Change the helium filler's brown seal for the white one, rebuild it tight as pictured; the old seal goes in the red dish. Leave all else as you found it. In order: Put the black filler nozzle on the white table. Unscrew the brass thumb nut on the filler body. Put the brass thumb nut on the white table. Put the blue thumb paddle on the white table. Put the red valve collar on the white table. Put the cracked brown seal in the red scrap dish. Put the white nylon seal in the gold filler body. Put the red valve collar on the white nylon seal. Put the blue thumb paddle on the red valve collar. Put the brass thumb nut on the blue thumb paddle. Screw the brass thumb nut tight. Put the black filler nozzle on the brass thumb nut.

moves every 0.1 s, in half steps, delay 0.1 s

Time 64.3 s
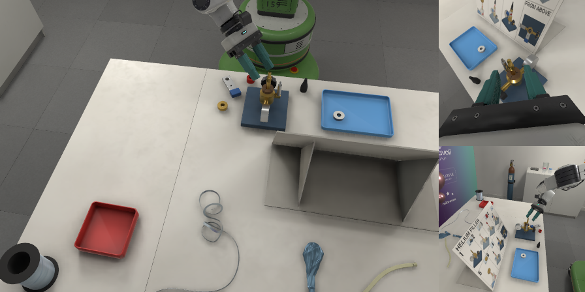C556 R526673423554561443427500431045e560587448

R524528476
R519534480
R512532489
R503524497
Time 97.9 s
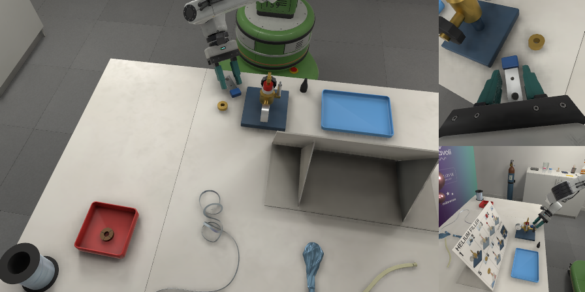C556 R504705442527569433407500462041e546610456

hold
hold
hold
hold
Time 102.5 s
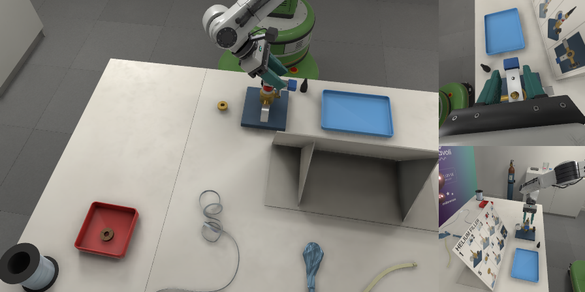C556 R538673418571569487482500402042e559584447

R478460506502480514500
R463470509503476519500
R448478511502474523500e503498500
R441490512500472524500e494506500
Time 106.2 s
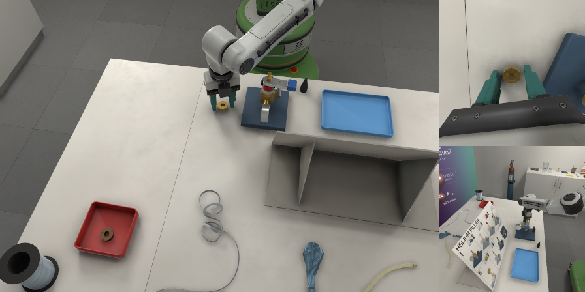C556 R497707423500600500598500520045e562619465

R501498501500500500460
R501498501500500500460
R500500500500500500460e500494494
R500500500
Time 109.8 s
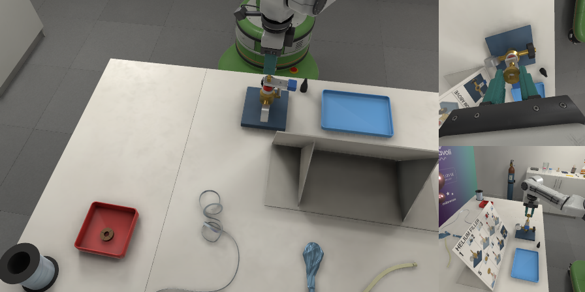C556 R529665420500600500525500597029e592610473

R500532503
R500536503
R500532500
R500522500
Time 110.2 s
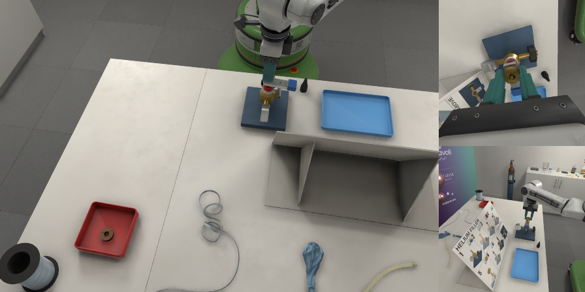C556 R529672420500600500525500597029e591613475

R499512501
R499504501
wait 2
R500504500500546500500e508482491
R500502500500592500500
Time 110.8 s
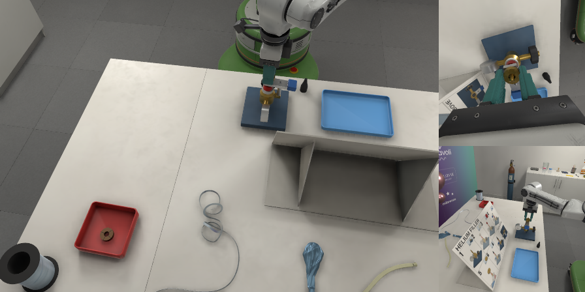C556 R529674420500600500525500597029e590614475

R500502500500610500500e511464482
R500502500500612500500
R500502500500614500500e508466482
R500502500500612500500
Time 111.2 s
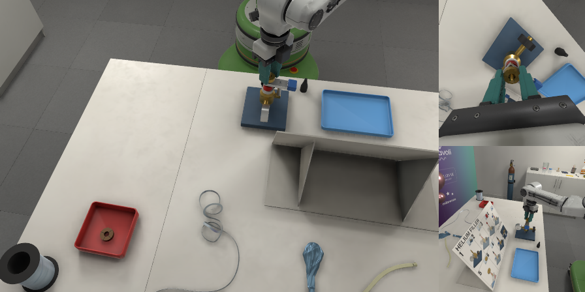C556 R529674420500600500584500555029e593607472

R500502500500612500500e505468485
R500502500500614500500
R500502500500614500500e502468485
R500502500500612500500
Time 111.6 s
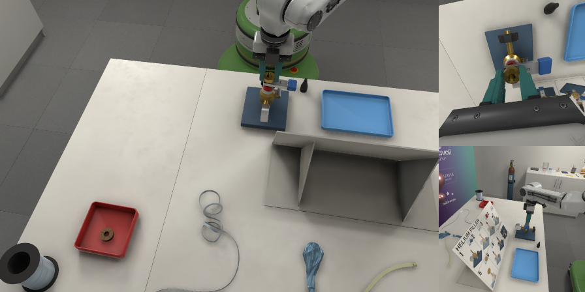C556 R529674420500600500597500474029e594600468

R499502501500612500500
R499502501500612500500e499474487
R499502501500612500500
R499502501500612500500
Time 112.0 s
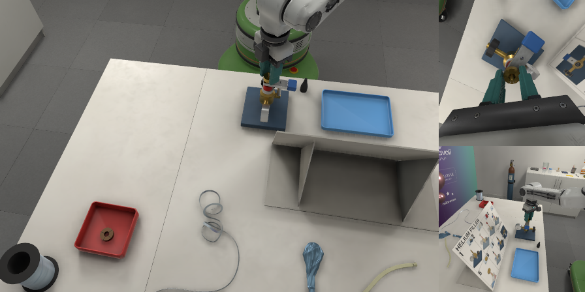C556 R529674420500600500546500411029e594594466

R499502501500612500500e498476489
R499502501500612500500
R499502501500612500500
R499502501500612500500e498480491
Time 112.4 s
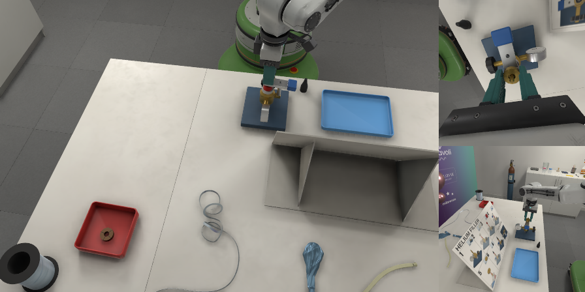C556 R529674420500600500465500406029e594589463

R499502501500612500500
R499502501500612500500
R499502501500612500500e496482493
R499502501500612500500
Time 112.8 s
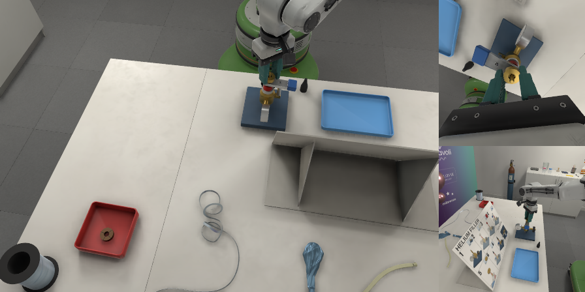C556 R529674420500600500407500463029e593586462

R500502503500612500500
R500502503500604500510e497488494
R500502503500566500508
hold
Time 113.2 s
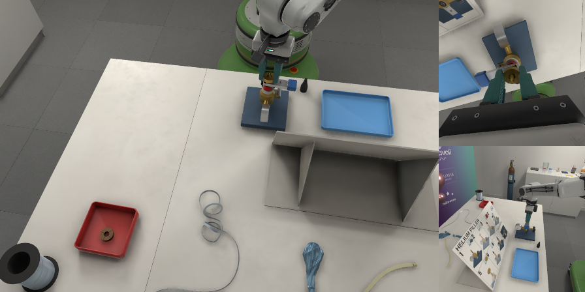C556 R529674420500600500409500542029e593582460

hold
R500498500500492500500
R500498500500456500500
R500498500500418500500e504506504
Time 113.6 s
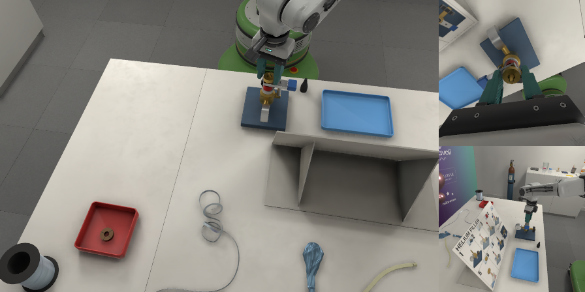C556 R529675420500600500413500549037e593582460

R500498500500398500500
R500498500500394500500
R500500500500396500500e503514506
R500498500500396500500
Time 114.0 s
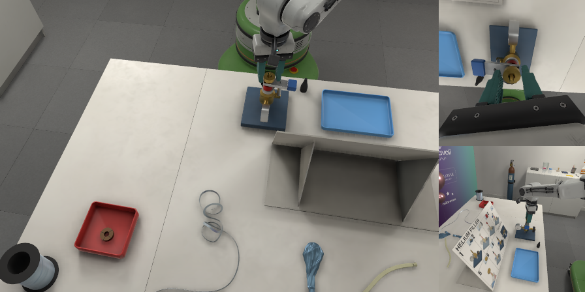C556 R529675420500600500402500482037e593585461

R500500500500394500500
R500500500500394500500e501518507
R500500500500396500500
R500498500500396500500e500514506
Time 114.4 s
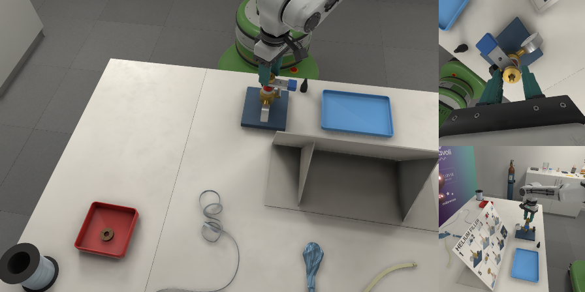C556 R529675420500600500443500418037e594588463

R500500503500394500500
R500500500500394500500
R499500501500396500500e498522507
R500498500501396499500
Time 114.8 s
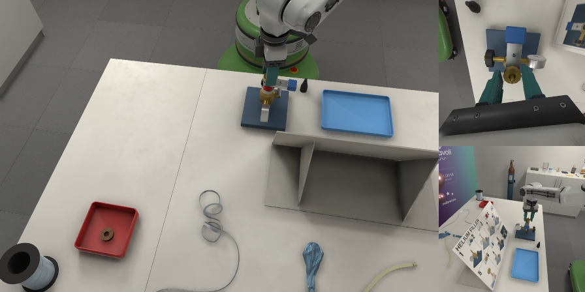C556 R529675420500600500518500402037e594593465

R500498500500396500500e500520508
R500500500500394500500
R501500501500394500500e499524511
R500500500500396500500
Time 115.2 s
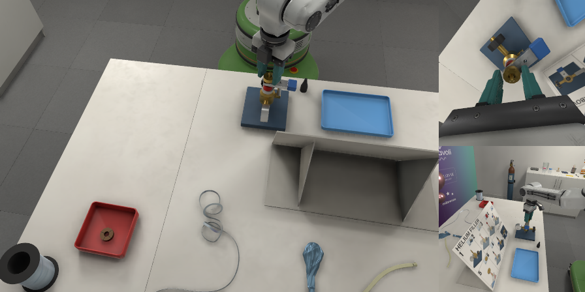C556 R529674420500600500582500443037e594597467

R500500500500396500500
R499500501500396500500e495526512
R499500501500396500500
R500498500500394500500e495526512
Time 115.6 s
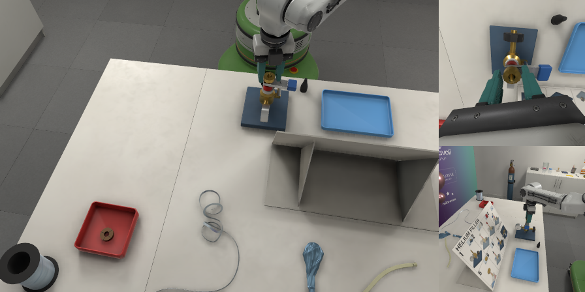C556 R529675420500600500599500517037e593603470

R500498500500394500500
R500500500500396500500
R500500500500396500500e491532516
R500500500500394500500
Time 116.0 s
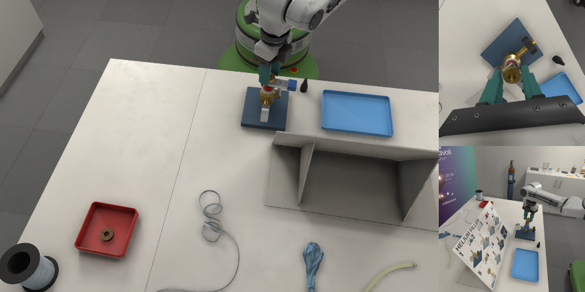C556 R529674420500600500558500582037e592610473

R500500500500394500500e488530516
R499500501500402500500
R500498500499440499500
R500500500500478500500
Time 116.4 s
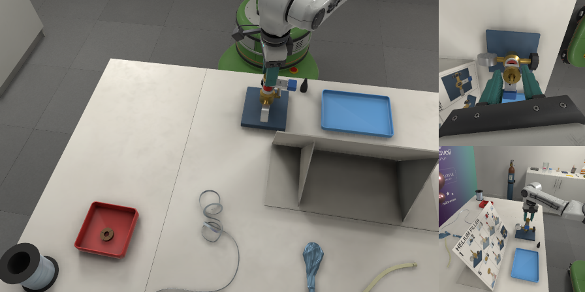C556 R529674420499600500484500599037e589617477

hold
R500500500500500500463
hold
hold
hold
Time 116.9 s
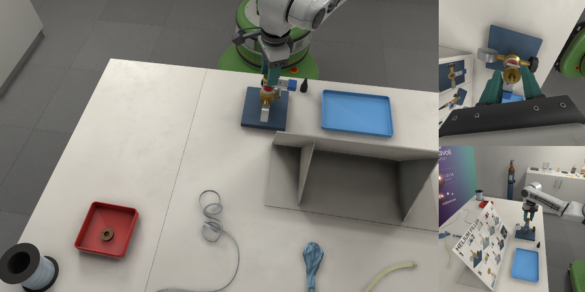C556 R529675420500600500475500597037e589618477

hold
hold
hold
hold
R499500501500544500500e510482491
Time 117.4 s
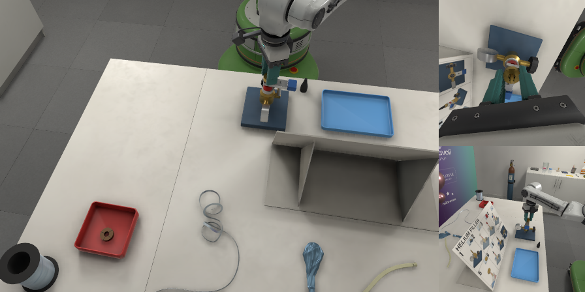C556 R529675420500600500475500597029e589618477

R499500501500588500500
R500500500500604500500
R500500500500604500500e515464484
R500500500500604500500
